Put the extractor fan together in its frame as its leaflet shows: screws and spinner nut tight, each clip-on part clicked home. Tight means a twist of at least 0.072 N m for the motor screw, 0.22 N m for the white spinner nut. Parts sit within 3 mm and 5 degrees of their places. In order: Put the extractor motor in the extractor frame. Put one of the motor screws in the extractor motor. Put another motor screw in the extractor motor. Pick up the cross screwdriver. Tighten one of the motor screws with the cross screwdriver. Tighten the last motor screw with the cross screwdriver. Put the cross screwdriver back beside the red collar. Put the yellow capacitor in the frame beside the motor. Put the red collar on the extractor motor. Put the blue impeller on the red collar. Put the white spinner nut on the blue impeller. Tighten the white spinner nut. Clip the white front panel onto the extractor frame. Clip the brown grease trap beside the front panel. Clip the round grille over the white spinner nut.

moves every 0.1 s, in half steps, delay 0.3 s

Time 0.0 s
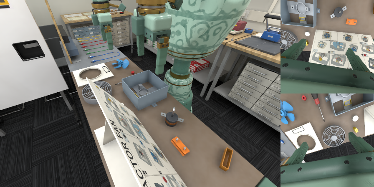C542 R462560400500600500540500408110e454479467 L506549336500600500539500408110e560491287

hold
B497501505
B489503518
B478506536
B468508551
L511498500 B462509562
B459509566
R499500503 B459509566
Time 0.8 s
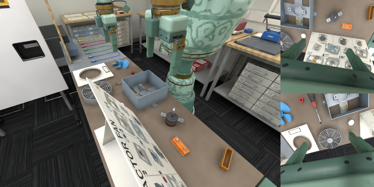C542 R470560394501600500546499411110e456479462 L518549333501600500545500411110e571491288

B464508558
B472507546
B482505530
hold
hold
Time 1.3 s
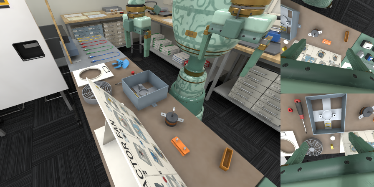C542 R499560379500600500565500424110e470479442 L560549331500600500564500423110e621491298

hold
hold
hold
hold
hold
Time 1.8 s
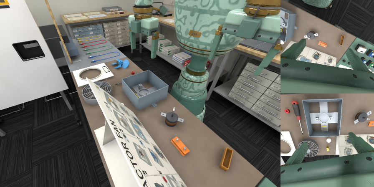C542 R503560377500600500567500426110e473479438 L565549331500600500567500425110e632491302

R489508522500508500500 L483522496500482500500
R480514547500518500500 L469544493500460500500
R468522571500530500500 L462556491500444500500
R461526587500542500500 L458556493498434501500
R455530598500554500500 L460556492498428501500
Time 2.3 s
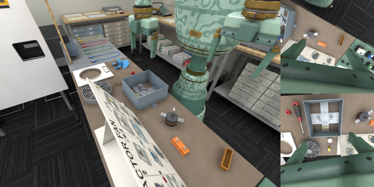C542 R502561379500600500564500423110e473479439 L564552330500600500573500431110e631492302

R453532603500560500500 L462554491498428501500
R454534605502564499500 L464554491498428501500
R455532602503566501500 L462554491498428501500
R455532602503568501500 L461556490498428501500
R455532602500566500500 L459558488499430503500
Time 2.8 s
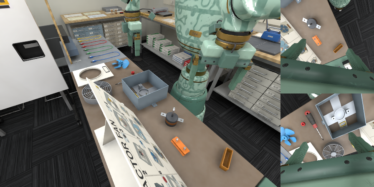C542 R491568403500600499525499403110e467483462 L553566328500600500599500485110e622503304

R455532602500564500500 L464554491499442503500e473548524
R457532601503560501500 L469544493498458501500e477540522
R460528589503548501500 L483526496498478501500
R466524576500538500500
R473518561500528500500 L499500498
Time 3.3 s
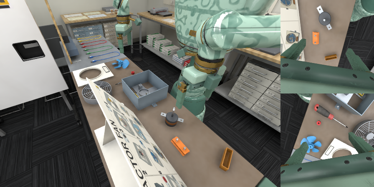C542 R479577429500600500466500406110e470488491 L543580326500600500591500542110e613515309

R481514549500518500500
R489508526501510502500
hold
R500500500
hold
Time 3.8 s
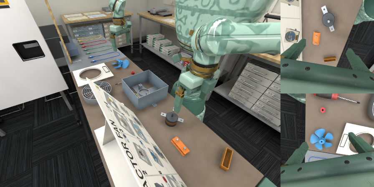C542 R472582446501600500442500419110e477489508 L541583325500600500588500548110e611518311

hold
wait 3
L503498501
hold
hold
hold
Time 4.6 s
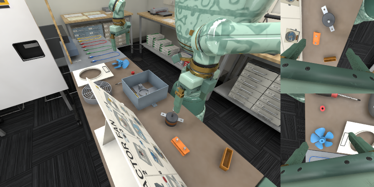C542 R471583447500600500441500419110e477489508 L541583325500600500588500548110e611518311

R500498500 L500498500
hold
Re501506504 Le499506496
Re503512507 L500498500e500510494
Re504516509 Le499512492
R500496500e504518511 Le499512492
Re504522511 Le498516490
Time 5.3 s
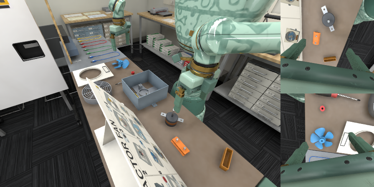C542 R472583447500600500441500419110e477490509 L542582325500600500588500547110e612518310

Re505526513 L500498500e499518487
Re506530515 Le497520488
Re507532512 L498498501502498499500e497520486
Re507534512 Le497522486
R502500499e507536512 L500498500e497522486
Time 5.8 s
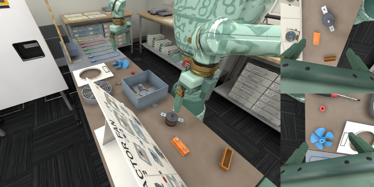C542 R471582447500600500441500419110e479495512 L542582325500600499588500547110e612522308

Re507536512 Le497522486
Re506538510 Le497520486
Re506536510 Le495520487
Re506536509 L500498500500500500500e495520487
R500500500499500498500e505538507 Le495522487
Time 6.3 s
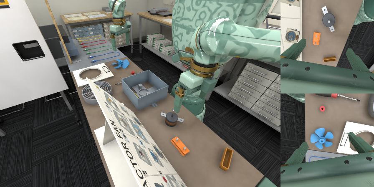C542 R471582447500600500441500419110e480504515 L541582325500600500588500548110e611528305

Re503538507 L500500500e493522488
Re502538506 Le493522488
Re501538504 Le493520488
R502500499e501540502 Le491520488
Re501536502 Le491518488
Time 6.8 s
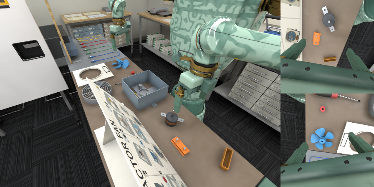C542 R471582447500600500441500419110e482514518 L541582325500600500588500548110e609533301

Re500526500 L498500501e493514492
R500502500e499516498 Le496510495
Re499510498 L501502502
hold
hold
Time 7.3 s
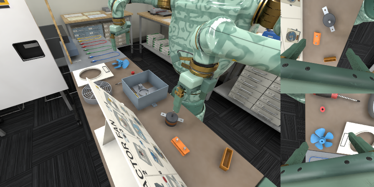C542 R471582446500600500441500419110e483523519 L541582325500600500588500548110e608538298

hold
L493512514500482500466
L484524526500464500500
L478530532500450500500
L478530530500444500500e471520509
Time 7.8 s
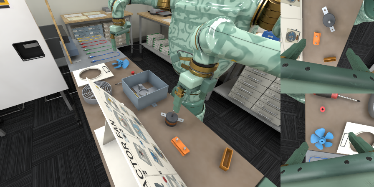C542 R471583446500600500441500419110e482524519 L541582325500600500587500549108e607539298

L480530530500444500500e473512509
L481528529500448500500e476514510
L484524526501460502500e480514510
L488518518501474502500e486504503
L495508509500488500500
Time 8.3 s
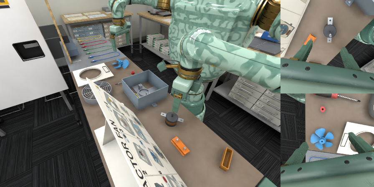C542 R471583446500600500441500419110e482524519 L536590333501600500556500583076e600544301

L499502503500496500500
hold
hold
L503524501
L501550502
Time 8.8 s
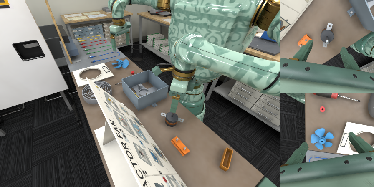C542 R471583447500600500441500419110e482525519 L534593336500600500541499591076e597546302

L503572501
L502580499498502501500e506528510
L503578501e506524509
L501564502
L501548502
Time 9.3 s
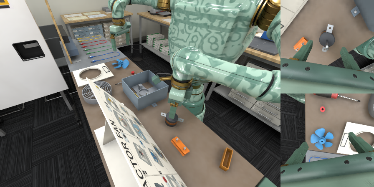C542 R471583446500600500441500419110e482525519 L534604336501600501541499591076e598550303

L500532500
L502514499
L503504501
hold
hold
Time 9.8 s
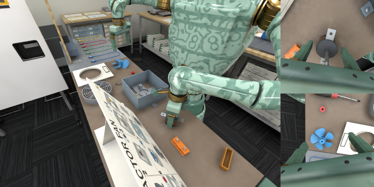C542 R471583446500600500441500419110e482525519 L534618336500600500542500591076e598556305

L500498500500500500460
L499498498500500500460
L499500498500500500460
L500500500500500500490
L500496500500498500490
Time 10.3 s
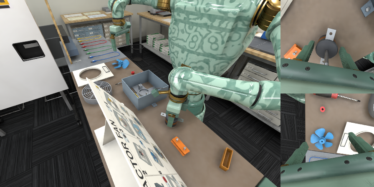C542 R471583447500600500441500419110e482525519 L534618336500600500542500591054e599557305

L500476500500498500490
L500448500
L499418503
L495400509500504500500
L480398530500514500500
L465412557500524500500
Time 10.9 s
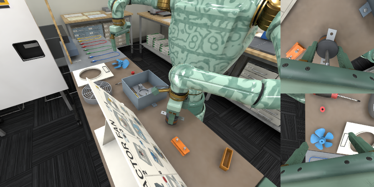C542 R471583446500600500441500419110e482525519 L534614336500600500541500591053e598554304

L449442583500530500500
L440472597500534500500e406492544
L438492602500538500500
L438496602501538502500
L436498605501538502500
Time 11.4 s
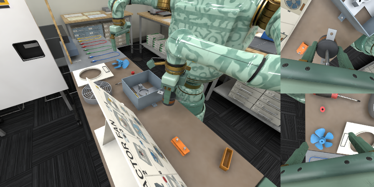C542 R471583446500600500441500419110e482524518 L527592347500600500554500584053e586542305

L439502602501536502500
L445520589501532502500
L457540571501526502500
L473554545501518502500e478538548
L487556522501510502500e496542527
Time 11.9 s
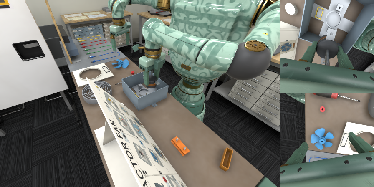C542 R471583446500600500441500419110e482524518 L511592374501600500579500561053e562541323

L497548508e503534514
L501536502e504522505
L500518500
hold
hold
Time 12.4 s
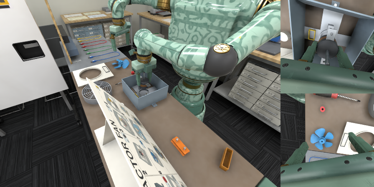C542 R471583446500600500441500419110e482524518 L505605385500600500587500549053e556548334

hold
hold
L504504500
L508512499498500501500e503500497
L506518500e501498497
L503518501e500498500
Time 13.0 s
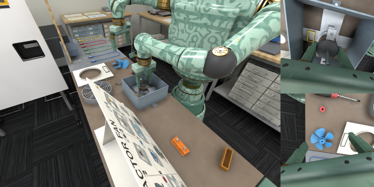C542 R471583447500600500441500419110e482525519 L505608385500600500587500549053e556550334

L500510500
hold
hold
hold
L503500501
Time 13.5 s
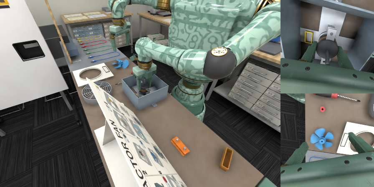C542 R471583447500600500441500419110e482524519 L505612384500600499587500549053e557550334

L503504501
L502508499
L500510500
L500510500
L501508502
L502508499
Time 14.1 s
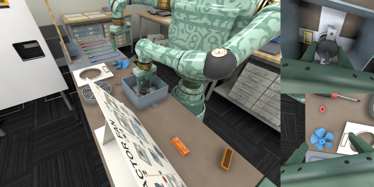C542 R471583446500600500441500419110e482524519 L506613384500600500587500549053e557551334

L502508499
L502508499
L501508502
L503508501
L500498500
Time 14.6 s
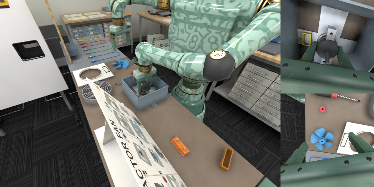C542 R471583447500600500441500419110e482524519 L505617384500600500587500549053e557552335

hold
hold
L503498501
hold
hold
